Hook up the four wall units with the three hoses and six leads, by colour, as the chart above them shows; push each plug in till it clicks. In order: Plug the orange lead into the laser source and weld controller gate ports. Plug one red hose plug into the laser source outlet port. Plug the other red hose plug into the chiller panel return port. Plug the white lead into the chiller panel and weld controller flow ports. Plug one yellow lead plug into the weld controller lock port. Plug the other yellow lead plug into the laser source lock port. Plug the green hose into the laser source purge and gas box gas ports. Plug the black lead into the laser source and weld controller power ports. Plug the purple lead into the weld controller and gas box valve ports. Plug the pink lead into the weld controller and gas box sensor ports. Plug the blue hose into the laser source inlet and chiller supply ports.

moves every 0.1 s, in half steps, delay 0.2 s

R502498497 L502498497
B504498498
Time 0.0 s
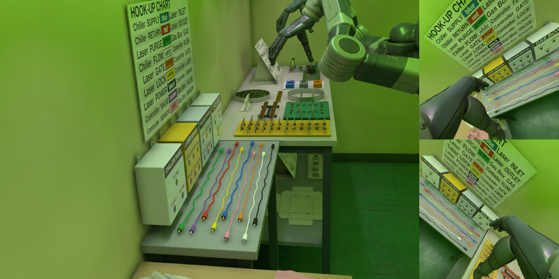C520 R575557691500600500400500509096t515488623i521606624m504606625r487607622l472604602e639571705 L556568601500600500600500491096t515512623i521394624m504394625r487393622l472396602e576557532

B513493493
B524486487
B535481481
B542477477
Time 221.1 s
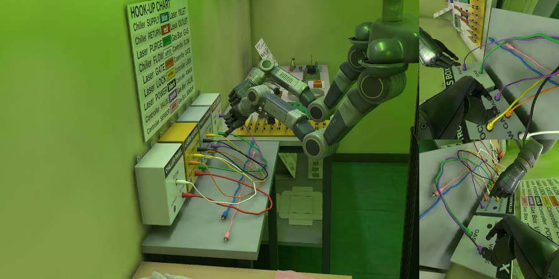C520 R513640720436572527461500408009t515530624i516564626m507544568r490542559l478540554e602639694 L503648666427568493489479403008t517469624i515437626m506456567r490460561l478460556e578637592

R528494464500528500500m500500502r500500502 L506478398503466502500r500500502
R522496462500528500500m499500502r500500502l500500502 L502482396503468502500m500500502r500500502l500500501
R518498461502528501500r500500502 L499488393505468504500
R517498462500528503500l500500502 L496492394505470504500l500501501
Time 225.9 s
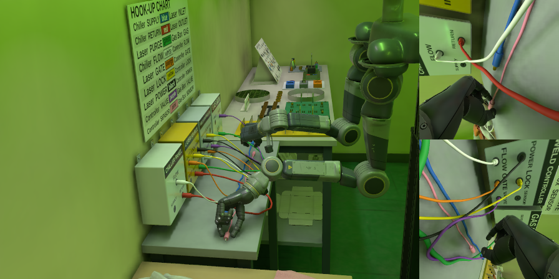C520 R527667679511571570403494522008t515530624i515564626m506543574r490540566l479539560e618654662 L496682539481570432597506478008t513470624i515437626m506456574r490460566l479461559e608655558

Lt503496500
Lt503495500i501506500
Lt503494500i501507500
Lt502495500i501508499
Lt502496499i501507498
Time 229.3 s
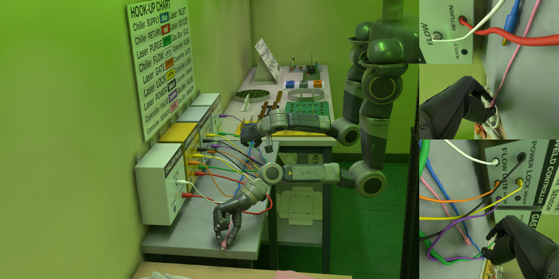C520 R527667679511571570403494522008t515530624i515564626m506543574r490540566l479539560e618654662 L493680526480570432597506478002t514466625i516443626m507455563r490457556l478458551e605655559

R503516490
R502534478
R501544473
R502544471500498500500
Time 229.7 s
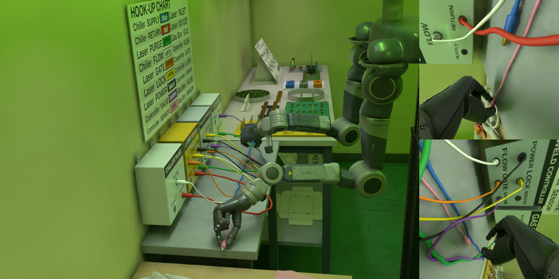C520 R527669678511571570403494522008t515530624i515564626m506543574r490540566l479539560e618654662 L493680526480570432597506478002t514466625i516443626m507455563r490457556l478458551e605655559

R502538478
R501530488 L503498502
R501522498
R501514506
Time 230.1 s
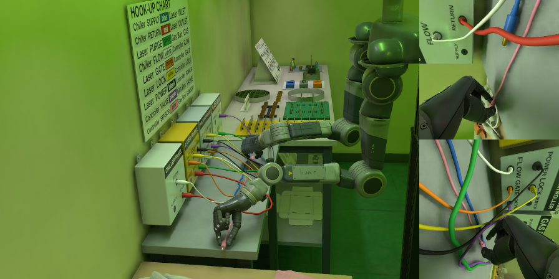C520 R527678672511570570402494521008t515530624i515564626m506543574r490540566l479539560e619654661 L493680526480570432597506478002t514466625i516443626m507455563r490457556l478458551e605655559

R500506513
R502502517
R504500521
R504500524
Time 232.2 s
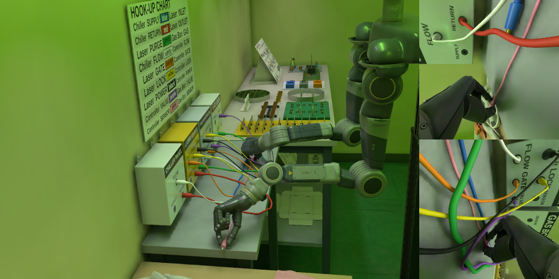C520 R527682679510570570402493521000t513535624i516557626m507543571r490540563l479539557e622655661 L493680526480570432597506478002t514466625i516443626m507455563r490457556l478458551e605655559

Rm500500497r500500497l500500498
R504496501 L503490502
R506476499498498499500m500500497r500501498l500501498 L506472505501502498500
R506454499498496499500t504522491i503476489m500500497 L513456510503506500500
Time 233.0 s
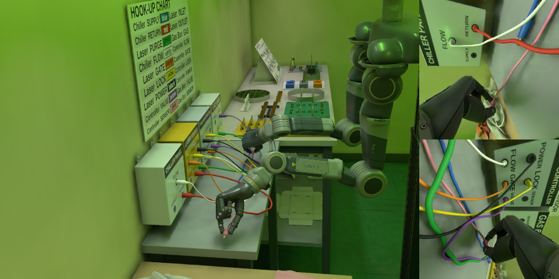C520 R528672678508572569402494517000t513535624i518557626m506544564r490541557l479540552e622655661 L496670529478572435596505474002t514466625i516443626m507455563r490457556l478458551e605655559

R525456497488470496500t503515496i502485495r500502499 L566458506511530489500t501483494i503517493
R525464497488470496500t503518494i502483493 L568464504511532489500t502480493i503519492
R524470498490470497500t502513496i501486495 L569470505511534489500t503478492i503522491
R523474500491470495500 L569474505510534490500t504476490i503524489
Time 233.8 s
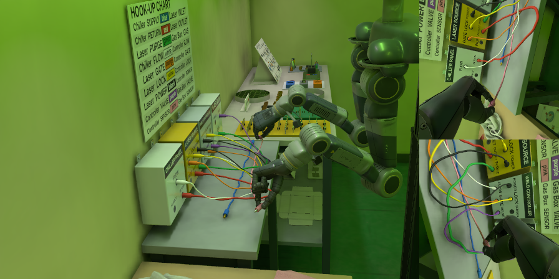C520 R537657677485582555404500473002t513534625i516557626m507545563r490543556l478542551e632656660 L523656533464584460574499433000t511464624i517443626m507455563r490457556l478458551e615655557

R524488508494470498500 L570488514506534492500
R523486513495470496500 L565486530506534492500
R524484518495468496500 L559482548506534492500
R522480524495468496500t501516495i503483494 L550478566503534492500
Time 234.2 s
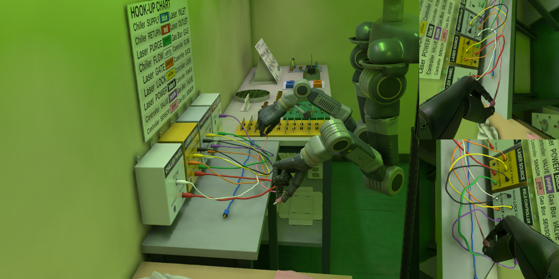C520 R541654678474585547413500451002t514534625i516558626m507545563r490543556l478542551e635656658 L539653537460588474554499416000t512464624i516443626m507455563r490457556l478458551e617655558

R522478530495468496500t501513496i503485495 L540476582502532494500t507475490
R521478532497470498500t501515495i503483494 L530474592504528495500
R518478532498474499500t501518494i503480492 L521472594502524497500
R518478532498476499500t501516495i503482493 L512472595501522498500
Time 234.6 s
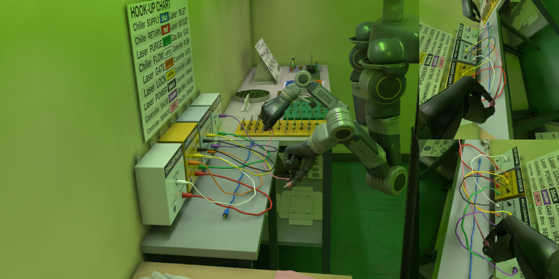C520 R545650683466586537427500432002t513535625i516558626m507545563r490543556l478542551e631656660 L548648553458590486531499405001t512465624i516443626m507455563r490457556l478458551e619655558

R517478531498478499500t501513496i503485495 L508474597503520500500
R514478531498478499500 L504474599502518501500
R511478531498480499500i501486495 L500474598502516501500t504477491i505524490
R508478529498482499500 L495474598503516502500t504474489i505526488
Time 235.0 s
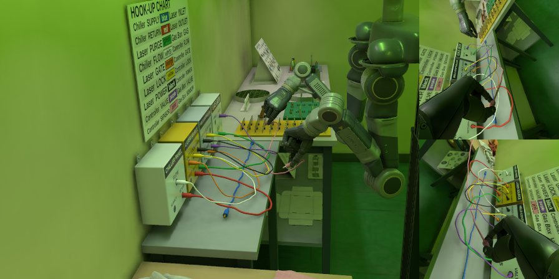C520 R549645690460587529441500419001t512535624i518557626m507545563r490543556l478542551e623654666 L550642575457590493515500401001t514465624i516443626m507455563r490457556l478458551e616655556

R503478525500482500500e475486542 L492474598502516504500e447496532
R500478523499484502500 L491476597504514505500e450494542
R497478523498484503500 L486476596505514506500e455490541
R491478521499486504500e486484537 L481478594505512506500
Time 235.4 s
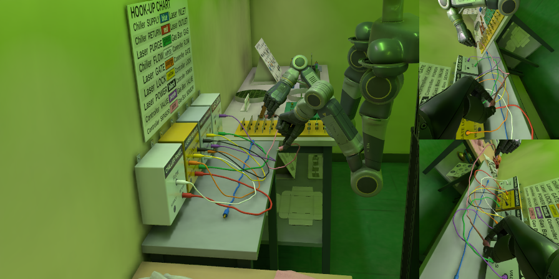C520 R549641696456587523453499411001t511535624i517557626m507545563r490543556l478542551e617652674 L548636598455589499503500400001t514465624i516443626m507455563r490457556l478458551e605655560

R485476516499488507500e494484541 L475480594505512506500
R483476512499488507500e498484539 L472480592507512508500
R477476510498490509500e497484536 L467482591507510511500
R471478508497492510500t504512496e497484533 L463484587507508511500
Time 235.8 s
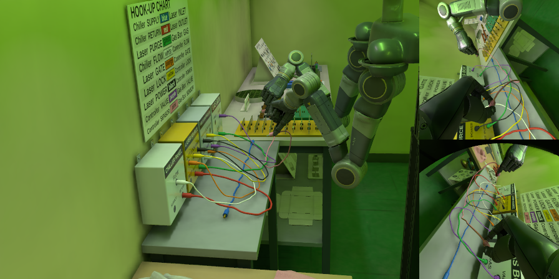C520 R546636700450585516463497407001t511535624i518557626m507545563r490543556l478542551e614648683 L543632620451587506493503400001t514465624i516443626m507455563r490457556l478458551e595653569

R468478505497494510500e497486530 L458486584507506511500
R465480503500494510500e498484529 L453488580509506512500
R462484503500494510500e494484524 L453492577510506510500
R460488502497494510500e488486516 L449498572508506509500
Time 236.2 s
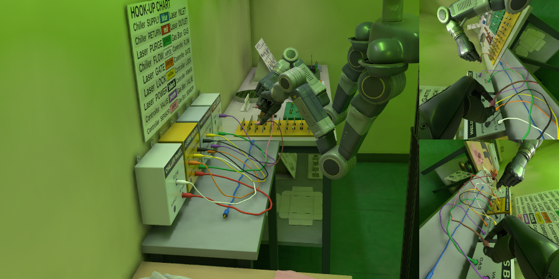C520 R539631702444582512469493405001t512535624i518557626m507545563r490543556l478542551e613645691 L534628640446583512488506401001t514465624i516443626m507455563r490457556l478458551e588648578

R456494501498496509500 L447502568505506509500
R453500502498496509500 L447506562507504508500
R450504502499496507500 L446512554507504508500
R447510500499496507500 L443518544505504506500
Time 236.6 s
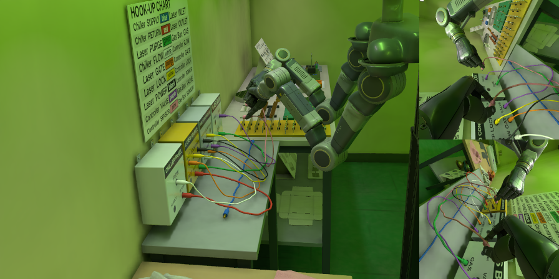C520 R529629703438578509474490404001t512534624i518557626m507545563r490543556l478542551e610642694 L523628657441579518483509402001t514465624i516443626m507455563r490457556l478458551e583644584

R446518498t505515496i501485494 L441524537506502505500
R446524498499498504500 L440528532505502504500
R444524500499498504500t505517494i502483493 L439530526505502504500
R447522500499500504500t505521493i503481492 L443526524
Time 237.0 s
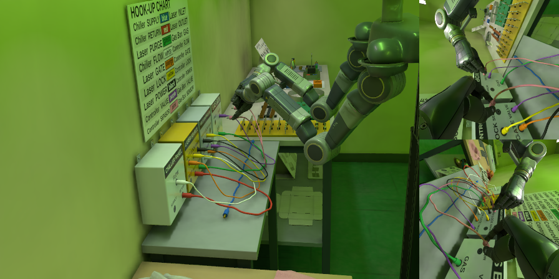C520 R517633703435576506477488404002t512534624i517557626m507545563r490543556l478542551e606639695 L510632668439576522480512403001t514465624i516443626m507455563r490457556l478458551e578639588

R454520497499500504500t505523492i503479491 L451524520503500502500
R471512498t505525490i502476489 L466518511503500502500
R490504497t505522491i501478490
Rt505520493i503481492 Lt503477491i504524489
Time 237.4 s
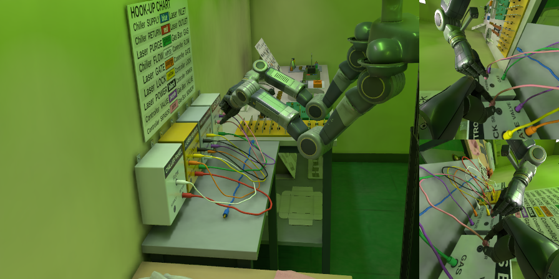C520 R505638704433574504478486403001t512535624i517556626m507545563r490543556l478542551e601637695 L499638675438575524479513403001t514465624i516443626m507455563r490457556l478458551e573635590

Rt505513496i502487495 Lt503485495i503516494
Lt502488496i501513495
R501498498 Li501513495
Rt503514496 L498500496t503487496
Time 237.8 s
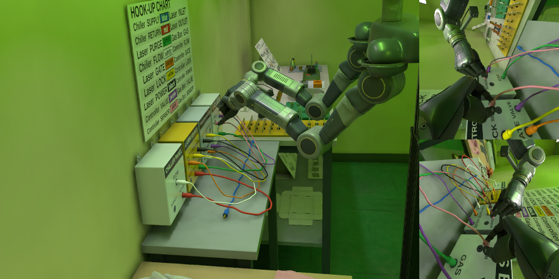C520 R504638704433574505478486403002t513534624i516557626m507545563r490543556l478542551e600636695 L498638675438574524479514403001t514465624i517443626m507455563r490457556l478458551e573635590

hold
R501496496 L499498494
hold
hold
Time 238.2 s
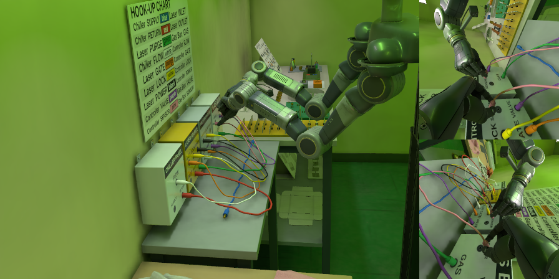C520 R504638704433574505478486404002t513534625i516557626m507545563r490543556l478542551e600636695 L497638675438574524479514403002t514466624i517443626m507455563r490457556l478458551e572635590

hold
R499510494502500501500 L502510501500500503500
R497524490502502504500t501514495 L500522503502498504500
R496530489501502506500 L502530504502496504500
R495528491502502504500 L500528503501496506500
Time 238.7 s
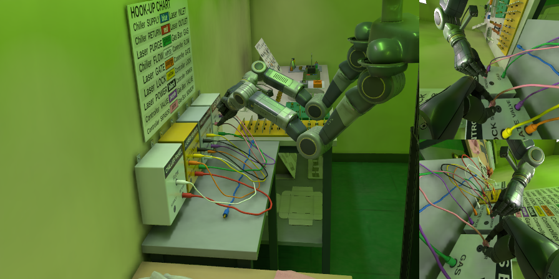C520 R504639703433574505478486403002t513534625i516557626m507545563r490543556l478542551e600637695 L497639675437574524479514403002t514466624i517443626m507455563r490457556l478458551e573635590

R495522494500502503500 L498520503
R492512497 L494512501
R495504496 L496506499
R500500497
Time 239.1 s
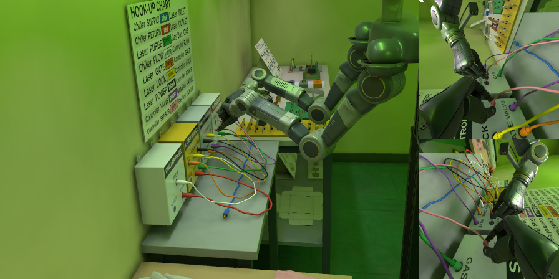C520 R502645702430572506477486404002t512534624i516557626m507545563r490543556l478542551e602640692 L497645676434572523480514403002t514466624i517443626m507455563r490457556l478458551e575637589

hold
hold
hold
hold
L504496498
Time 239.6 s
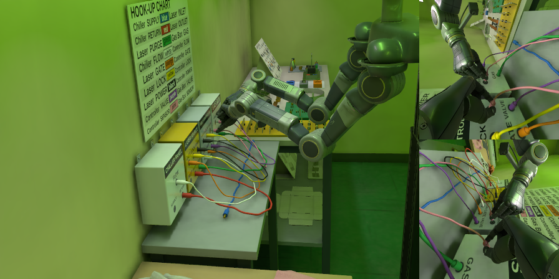C520 R501646702430571506477486404002t512534624i516557626m507545563r490543556l478542551e602640692 L496646676434572523480514403002t514466624i517443626m507455563r490457556l478458551e574637589

hold
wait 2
R500498500 L498498499i501512496
R498500503t502513496i502488496 L496498499
Lt503487496i501511496
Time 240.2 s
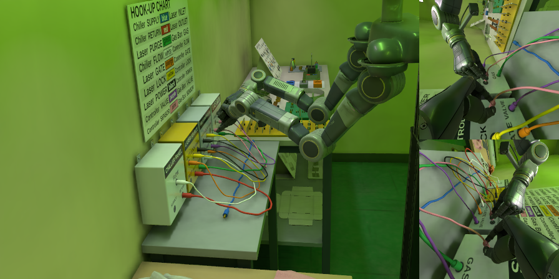C520 R501646702430572506477486404002t512534624i516557626m507545563r490543556l478542551e602640692 L496646676434572523480514403002t514466624i517443626m507455563r490457556l478458551e574637589

Lt503488496
Rt503512497i502488496
hold
hold
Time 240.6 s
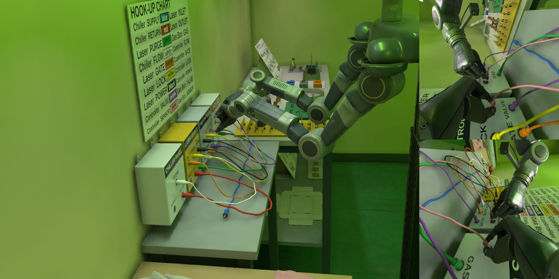C520 R501646703430572506477486404002t511534624i516557626m507545563r490543556l478542551e602639692 L495646677434572523480514403002t514466624i516443626m507455563r490457556l478458551e574636589

hold
L501500498
R503500500 L502500501
hold
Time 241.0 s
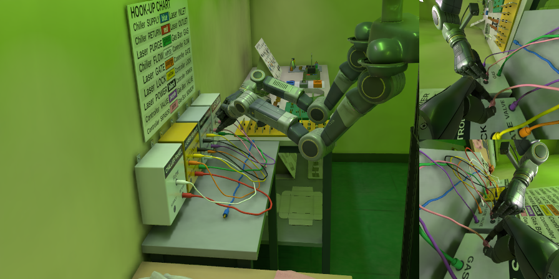C520 R501646703430571506477486404002t512534624i516557626m507545563r490543556l478542551e602639692 L495646676434572523480514403002t515466624i516443626m507455563r490457556l478458551e574636589

hold
Lt501488497i502511497
hold
hold
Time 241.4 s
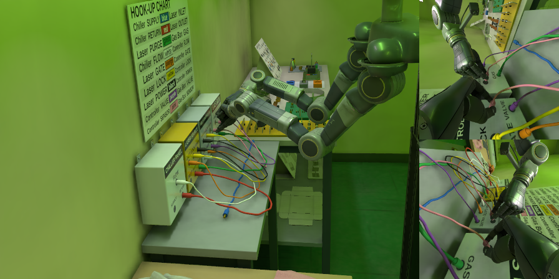C520 R501647703430572506477486404002t512534624i516557626m507545563r490543556l478542551e602639692 L495646677434572523480514403002t515466624i516443626m507455563r490457556l478458551e574636590

hold
hold
R497496498 L497498498
R494496498 L491498498
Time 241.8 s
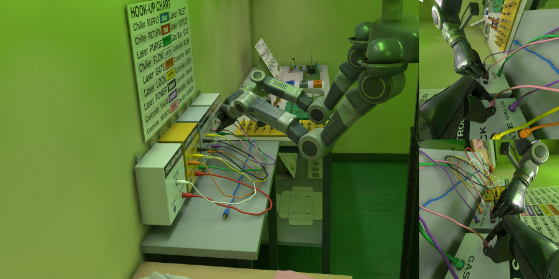C520 R501647703430572506477486404002t512534624i516557626m507545563r490543556l478542551e602639692 L495646677434572523480514403002t514466625i516442626m507455563r490457556l478458551e574636590

R493498499 L490498497
R493500499 L491498498
Rt502513496 Lt501486495i502514495
R496498499t502516495i502486495 L494500498t501484495i502516494
